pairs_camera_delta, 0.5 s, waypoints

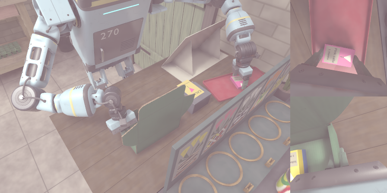R -67 186 808, 27 88 38, -82 42 -40, 9. L 519 -86 1063, 21 64 74, 17 72 -68, 90. Base. Camera 736, 0 -69 -73

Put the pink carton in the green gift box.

R: position x=+0 y=+0 z=+0 rotation rx=-0.3 ry=+0.1 rz=-0.1 grip=-9 | L: position x=-18 y=-23 z=-41 rotation rx=+0.0 ry=+1.8 rz=+2.3 grip=-3
